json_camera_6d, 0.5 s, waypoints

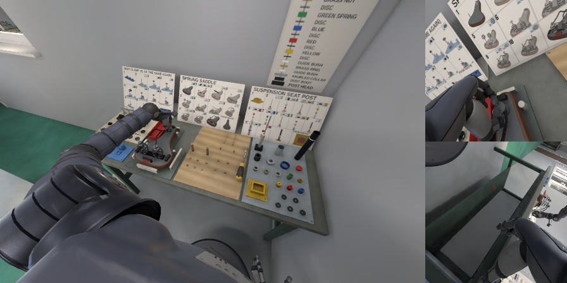R 233 502 554, 52 -41 75, -86 -21 47, 96, tips 15 -12 123, 21 106 124, 4 106 125, -13 107 122, -28 104 102. L -261 -88 857, 0 66 75, -6 75 -66, 1, tips 18 -35 106, 19 -55 108, 6 -45 63, -10 -43 56, -22 -42 51. Head 32 49. Camera 1449, 0 -66 -75
{"right": {"position": [0.233, 0.502, 0.554], "rotation": [0.034, 0.889, 0.456, -0.855, -0.210, 0.473], "gripper": 0.096, "thumb": [0.015, -0.012, 0.123], "index": [0.021, 0.106, 0.124], "middle": [0.004, 0.106, 0.125], "ring": [-0.013, 0.107, 0.122], "little": [-0.028, 0.104, 0.102]}, "left": {"position": [-0.261, -0.088, 0.857], "rotation": [0.998, 0.046, -0.035, -0.057, 0.750, -0.659], "gripper": 0.001, "thumb": [0.018, -0.035, 0.106], "index": [0.019, -0.055, 0.108], "middle": [0.006, -0.045, 0.063], "ring": [-0.010, -0.043, 0.056], "little": [-0.022, -0.042, 0.051]}, "head": [0.551, 0.849]}

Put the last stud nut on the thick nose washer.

{"right": {"position": [0.233, 0.502, 0.554], "rotation": [0.034, 0.889, 0.456, -0.855, -0.210, 0.474], "gripper": 0.096, "thumb": [0.015, -0.012, 0.123], "index": [0.021, 0.106, 0.124], "middle": [0.004, 0.106, 0.125], "ring": [-0.013, 0.107, 0.122], "little": [-0.028, 0.104, 0.102]}, "left": {"position": [-0.259, -0.088, 0.858], "rotation": [0.690, 0.545, -0.476, -0.724, 0.521, -0.452], "gripper": 0.000, "thumb": [0.018, -0.040, 0.104], "index": [0.020, -0.050, 0.106], "middle": [0.006, -0.045, 0.063], "ring": [-0.010, -0.042, 0.056], "little": [-0.021, -0.042, 0.051]}, "head": [0.551, 0.850]}
